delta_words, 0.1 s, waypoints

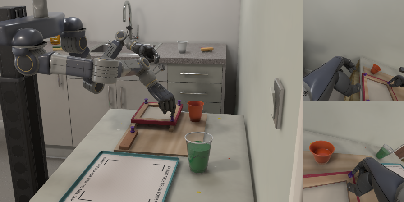R 66 570 1554, 15 98 10, 70 -3 -71, 16, tips 15 24 124, 15 67 125, 6 43 74, -10 40 66, -22 39 60. L -13 418 1929, 20 56 -81, -97 1 -24, 42, tips 15 -18 124, 24 -75 126, 6 -75 125, -10 -40 66, -21 -39 59. Base. Camera 646, -1 31 95, 100 2 0

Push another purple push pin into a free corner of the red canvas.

R left 5 up 10 tipaway 1 tipleft 1 open 2t500499500i500505502m500501499r500500500l500500500 L right 2 tipleft 1 open 1t500500500i500500500m500499500r500500499l500500500 B500500500
